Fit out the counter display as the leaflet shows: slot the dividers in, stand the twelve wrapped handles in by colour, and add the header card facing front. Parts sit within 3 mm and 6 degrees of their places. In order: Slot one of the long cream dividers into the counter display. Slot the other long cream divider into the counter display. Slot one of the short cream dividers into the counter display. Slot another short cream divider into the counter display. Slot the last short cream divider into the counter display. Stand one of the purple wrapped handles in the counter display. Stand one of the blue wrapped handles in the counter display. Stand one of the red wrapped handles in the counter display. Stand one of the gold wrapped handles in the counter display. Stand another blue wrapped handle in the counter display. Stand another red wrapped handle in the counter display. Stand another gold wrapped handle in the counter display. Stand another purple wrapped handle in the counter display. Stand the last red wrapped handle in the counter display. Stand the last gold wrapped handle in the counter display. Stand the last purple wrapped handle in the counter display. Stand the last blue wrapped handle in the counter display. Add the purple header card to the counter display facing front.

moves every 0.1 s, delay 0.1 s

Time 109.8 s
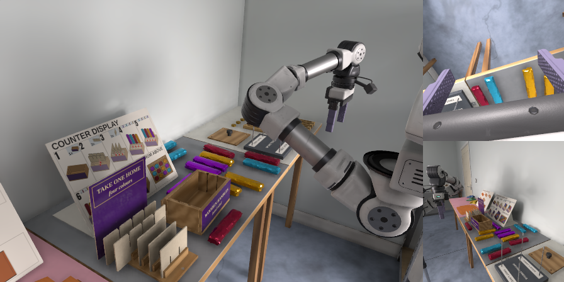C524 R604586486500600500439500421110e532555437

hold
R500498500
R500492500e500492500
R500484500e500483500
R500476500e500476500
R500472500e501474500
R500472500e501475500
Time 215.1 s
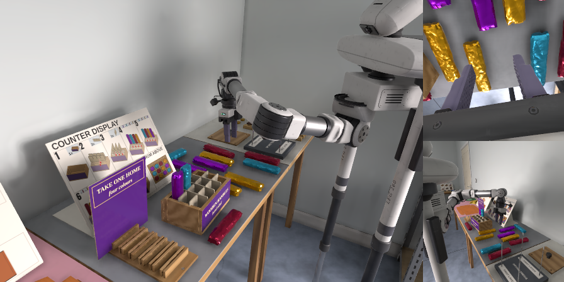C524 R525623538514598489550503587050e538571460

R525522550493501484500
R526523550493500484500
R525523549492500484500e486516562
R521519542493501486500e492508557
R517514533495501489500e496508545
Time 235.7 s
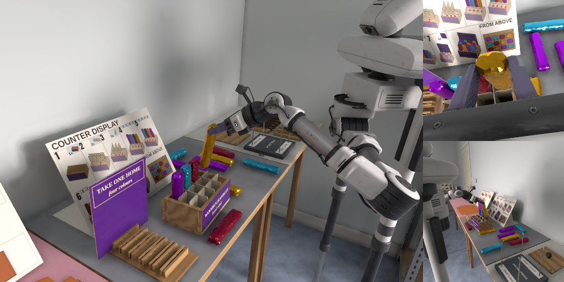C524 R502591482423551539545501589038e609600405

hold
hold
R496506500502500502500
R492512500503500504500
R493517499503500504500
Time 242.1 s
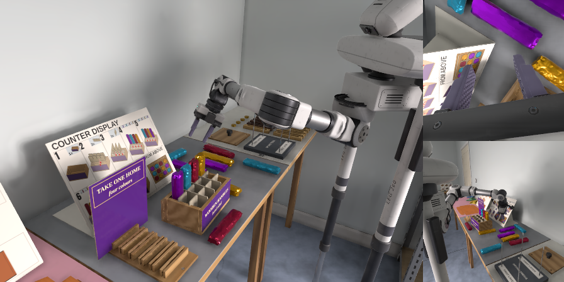C524 R488620532457589487590544503051e543563454

R494507525484512496500e482498541
R493507527484512496500
R491509530485512495500
R489512533486511494500
R488515535486511493500
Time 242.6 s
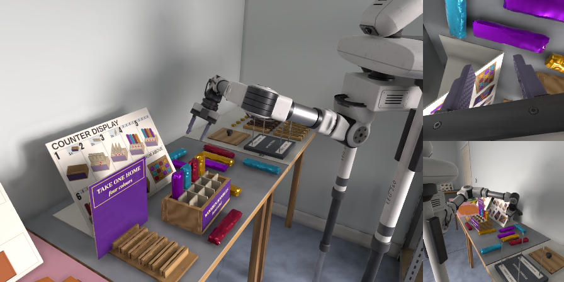C524 R484624547460587472591533473051e535564477

R486517538486512492500
R484519540487512490500e493511562
R483521542488512490500e496517565
R483520541488511490500
R486518536489510491500
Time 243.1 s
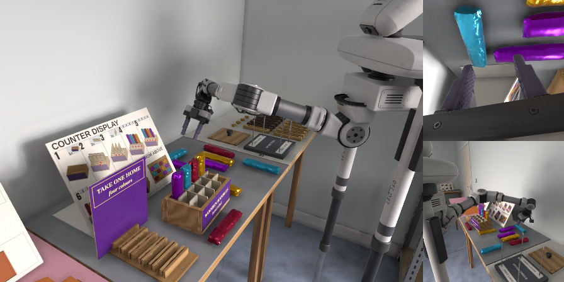C524 R477634567468585459586509450051e532572509

R488513528492508493500
R493507516496504497500
hold
R499501500
R500501499500501500500
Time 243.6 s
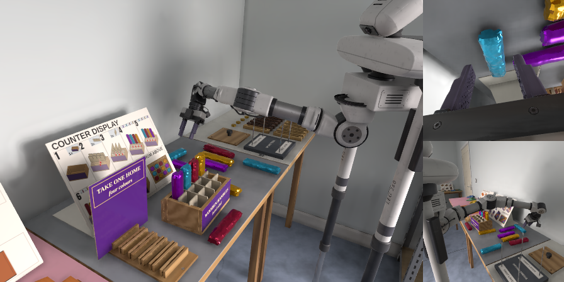C524 R474637575470584455583500444051e534577522

R500500500
R500500500500500500500
R498504498498500502500
R496513494493502505500
R494519491489504508500
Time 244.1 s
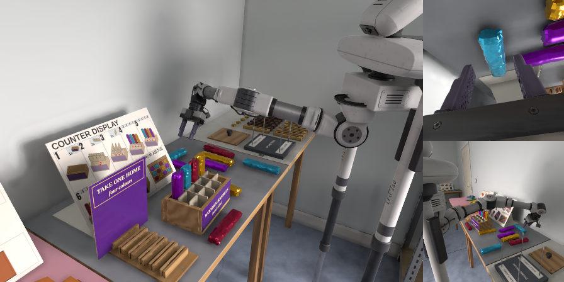C524 R473639574467581452582500443051e534578523

R493522489488504509500
R494516491490503507500
R497508495
hold
hold
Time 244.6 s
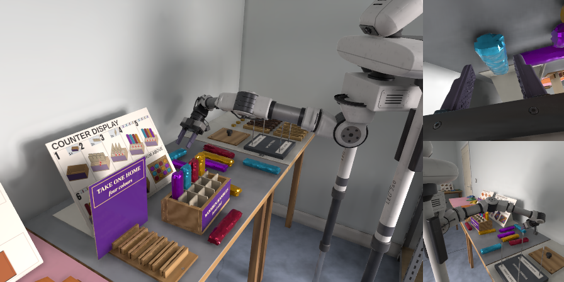C524 R471646570457571443580500440051e535582525

R499508499
R498515497500501500500
R498520496
R498517496
R499512498
hold
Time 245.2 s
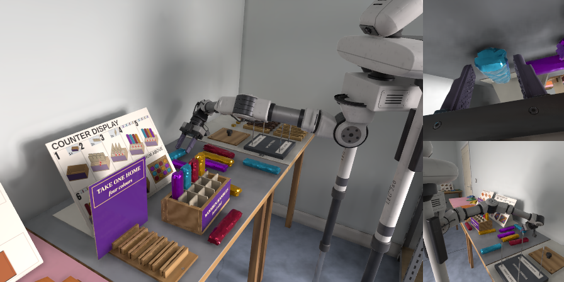C524 R470653569457571444579500439051e534585525

hold
R500499500500500500496
hold
hold
hold
hold
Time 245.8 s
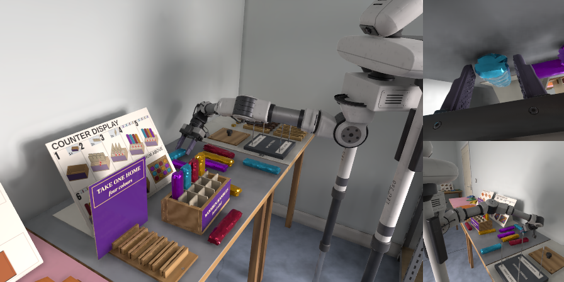C524 R470653569457571444579500439047e534586525

R500500500500500500496
hold
R500500500500500500496
hold
R500500500500500500496
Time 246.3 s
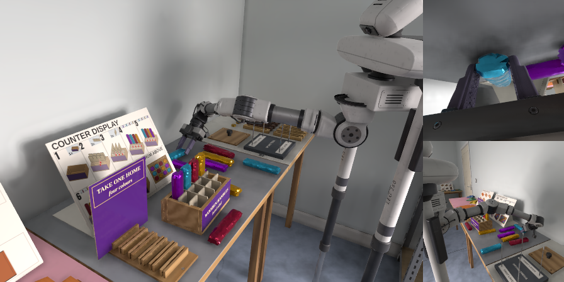C524 R470653569457571444579500439039e534586525

hold
R500500500500500500496
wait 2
R500484500502499501506
R500468500503498503500
R500453500506497506500
R500449501509496508500
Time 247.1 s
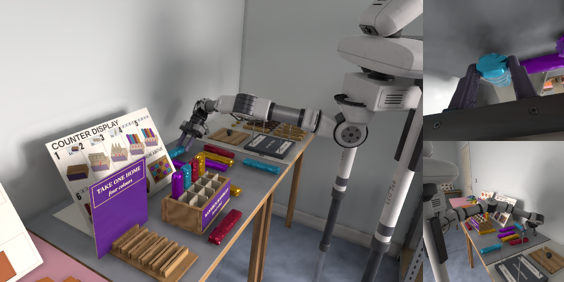C524 R470645569456571445580504441038e534579522

R499445501513494510500
R500443501514493512500
R500442501515493513500
R500442501515493513500
R499444499515493512500
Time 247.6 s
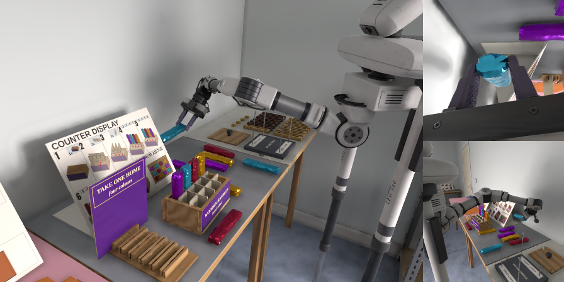C524 R470617569447573457582532453038e535561510

R501446497515493511500
R503452491515493511500e503484471
R506458484516493510500e500493462
R509468474517493508500e498503452
R512475465517493507500e502502445
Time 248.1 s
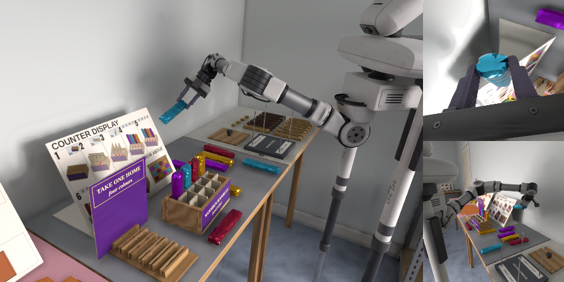C524 R472593565438573471579557476038e537554494

R515484457518493506500
R517489452519493505500
R518493448519493504500
R519493447519493504500
R519493447519493504500e526517432
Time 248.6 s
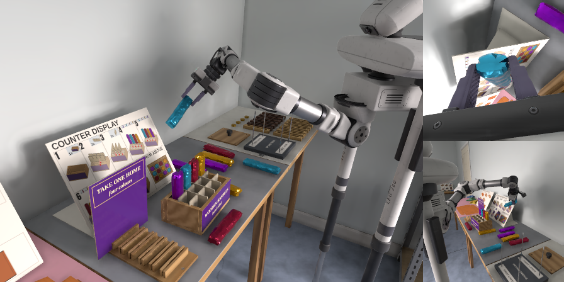C524 R479586542434574487574567505038e544556460

R519493447519494503500
R518494447519494503500
R518494447519494504500
R519493447519493504500e546526446
R519492447519493504500
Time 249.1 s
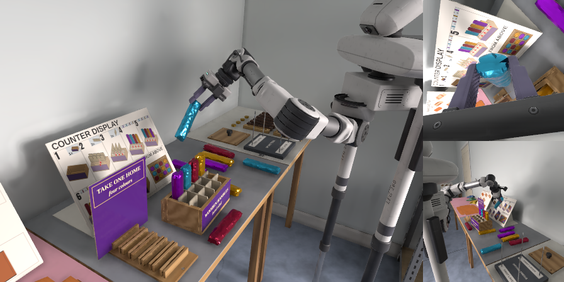C524 R488582516429571504567565536038e562568429

R519492447519494504500
R518492447519494504500
R518492447519493504500
R518491447519493504500
R519491447519494504500
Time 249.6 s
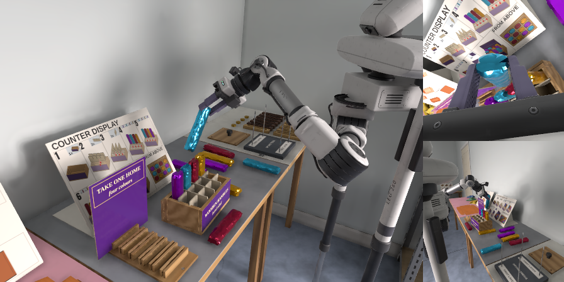C524 R497578489424562518558552563038e587589410

R518492446519494504500
R516496447519494503500
R513501449519494503500
R509511452519495502500
R506520455520496500500
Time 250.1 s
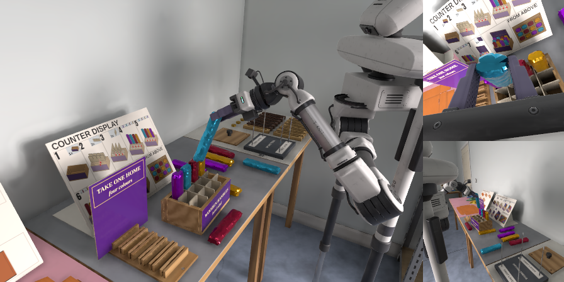C524 R505576462418549529548530582038e608613408

R502529458520497499500e519553516
R498534461519498499500
R492535468515499499500
R488531475509499499500
R491519487504500499500
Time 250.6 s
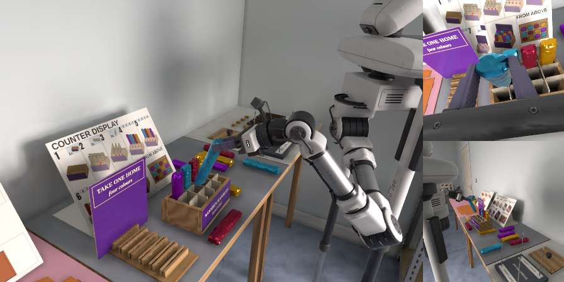C524 R504591443418540540545503589038e614635416

hold
hold
hold
hold
R490502504501500502500
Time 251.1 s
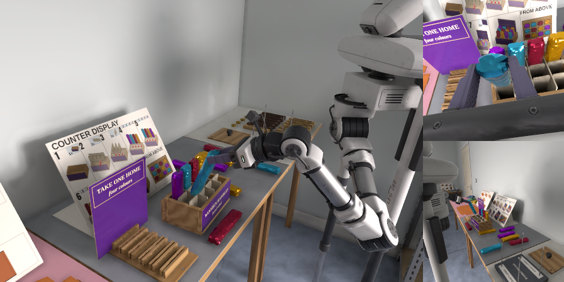C524 R502594440418540541545501589038e614636416

R483505507502500504500
R485510506502500504500
R495512502502500503500
R501510500
R502507499
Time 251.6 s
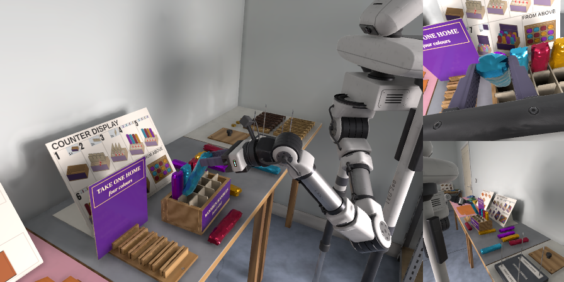C524 R498598442416534542545500589038e613641420

R503504498
R503503499499500498500
R496501502496500493500
R488500506493500487500
R482503509492499483500
